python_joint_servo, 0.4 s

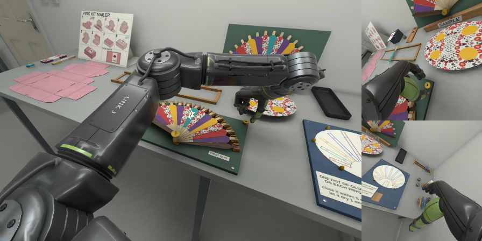R joints 143 63 -97 85 97 -98 22, 440 -387 1162, 0 0 -100, 100 0 0, 96, tips 15 -12 123, 21 106 124, 4 106 125, -13 107 122, -28 104 102. L joints 103 15 -95 76 68 -106 110, 578 113 913, 0 0 -100, -58 -82 0, 32, tips 15 -23 124, 24 -70 126, 7 -71 126, -10 -40 66, -22 -39 60. Torso joints 272. Base. Head 35 40. Camera 92 47 1251, 63 45 -64, 58 -82 0
right.servo_j([2.499, 1.094, -1.695, 1.484, 1.690, -1.709, 0.390])
right.gripper.move(0.096)
right.move_thumb(0.015, -0.012, 0.123)
right.move_index(0.021, 0.106, 0.124)
right.move_middle(0.004, 0.106, 0.125)
right.move_ring(-0.013, 0.107, 0.122)
right.move_little(-0.028, 0.104, 0.102)
left.servo_j([1.801, 0.266, -1.665, 1.333, 1.192, -1.848, 1.919])
left.gripper.move(0.032)
left.move_thumb(0.015, -0.023, 0.124)
left.move_index(0.024, -0.070, 0.126)
left.move_middle(0.007, -0.071, 0.126)
left.move_ring(-0.010, -0.040, 0.066)
left.move_little(-0.022, -0.039, 0.060)
torso.move(0.272)
base.move(0.000, 0.000, 0.000)
head.move(0.616, 0.693)

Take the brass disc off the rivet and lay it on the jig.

right.servo_j([2.499, 1.092, -1.695, 1.482, 1.690, -1.710, 0.390])
left.servo_j([1.848, 0.259, -1.697, 1.318, 1.240, -1.835, 1.909])
left.move_thumb(0.015, -0.024, 0.124)
left.move_middle(0.007, -0.072, 0.125)
